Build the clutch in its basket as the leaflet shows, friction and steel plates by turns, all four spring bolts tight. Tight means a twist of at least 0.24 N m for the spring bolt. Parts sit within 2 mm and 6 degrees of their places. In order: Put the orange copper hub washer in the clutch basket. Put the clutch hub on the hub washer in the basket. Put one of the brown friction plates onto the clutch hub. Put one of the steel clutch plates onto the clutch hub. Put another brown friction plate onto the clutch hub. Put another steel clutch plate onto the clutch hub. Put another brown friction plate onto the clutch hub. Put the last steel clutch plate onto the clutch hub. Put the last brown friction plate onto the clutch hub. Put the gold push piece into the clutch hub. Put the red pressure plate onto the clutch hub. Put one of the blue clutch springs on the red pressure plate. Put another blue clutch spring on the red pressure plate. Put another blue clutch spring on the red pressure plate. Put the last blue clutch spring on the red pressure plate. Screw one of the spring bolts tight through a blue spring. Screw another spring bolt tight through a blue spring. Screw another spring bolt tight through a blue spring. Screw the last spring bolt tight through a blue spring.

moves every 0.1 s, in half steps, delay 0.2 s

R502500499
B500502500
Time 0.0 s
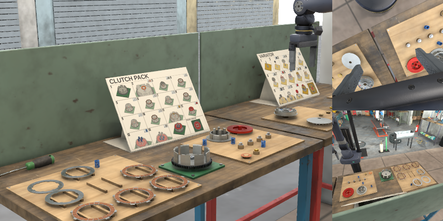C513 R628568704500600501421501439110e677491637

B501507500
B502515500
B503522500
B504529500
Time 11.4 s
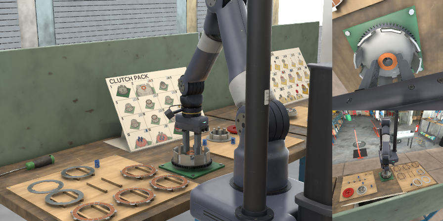C513 R518627630500600500430500571037e540499587

R500516500
R502512499
R502512499
R501510497
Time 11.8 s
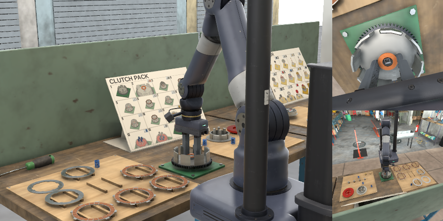C513 R518630630500600500430500571037e539500589

R500508500
hold
hold
R502496499
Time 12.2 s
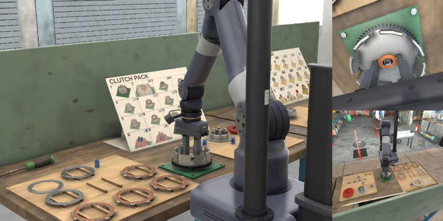C513 R518631630500600500430500571037e539501590

R502486499
R502478499
R500478500
R500486500
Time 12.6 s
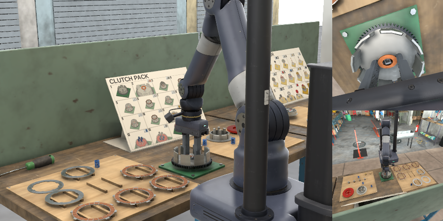C513 R518630630500600500430500571037e539501589

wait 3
R500498500
R499498498
R499498498
hold
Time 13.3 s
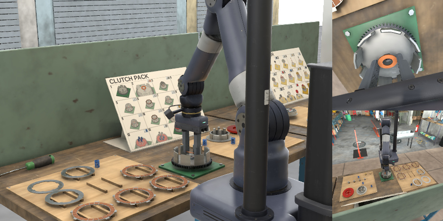C513 R518627630500600500430500571037e540499587

hold
R501500497510500492500
R501502497520500484500
R499502496523498481500
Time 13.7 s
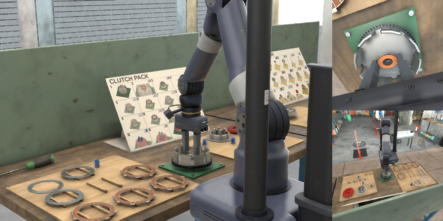C513 R518627630503600503430500571037e540499586

R499504498523500481500
R503508501523500481500
R505510502521500481500
R503510503513500489500
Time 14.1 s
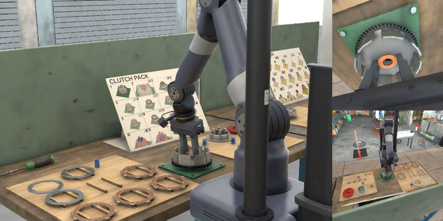C513 R517628629515597517430498571037e536499584

R503510501
R502510499
R502510499
hold
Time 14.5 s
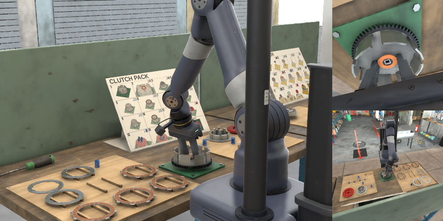C513 R518631630522594525430498571037e531501585

hold
hold
R502492499
R501482497
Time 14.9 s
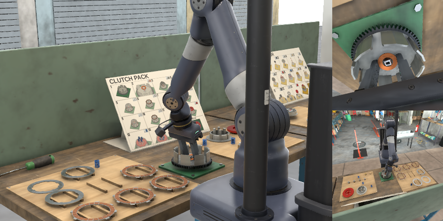C513 R518631630522594525429498571037e530501585

R501478497
R500478500
R501486502
hold
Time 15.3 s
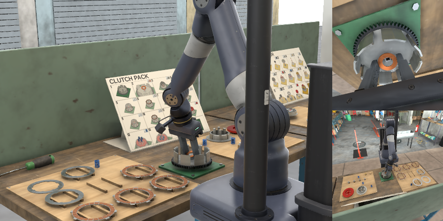C513 R518628630522594525430498571037e532500583

hold
hold
R502500499495500504500
R502500499490500508500
R502502499484500515500
